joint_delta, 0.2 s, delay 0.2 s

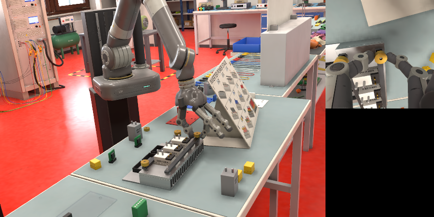R joints -16 29 -7 112 2 37 -40, 592 113 79, 14 8 -99, 85 51 16, 23, tips 0 -24 176, 30 119 162, 0 23 178, -30 117 163. Torso joints 723. Base. Camera 1642 -447 606, -87 36 -34, 41 91 -8

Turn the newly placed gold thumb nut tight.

R496499495502505497526482t500513495i500490507m500480493r500491506
